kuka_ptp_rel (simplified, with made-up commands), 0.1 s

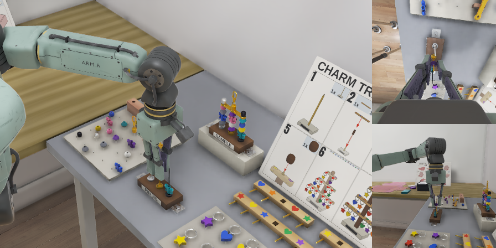R joints -51 100 83 123 -102 -90 -153, 614 -84 79, 0 -1 -100, 99 -17 0, 15. Torso joints 612. Base. Camera -168 -657 935, 67 43 -61, 56 -83 2

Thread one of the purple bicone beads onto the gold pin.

PTP_REL {A1 0.07, A2 -0.71, A3 1.19, A4 0.26, A5 1.25, A6 0.63, A7 -0.17}
GRIP(9.7)
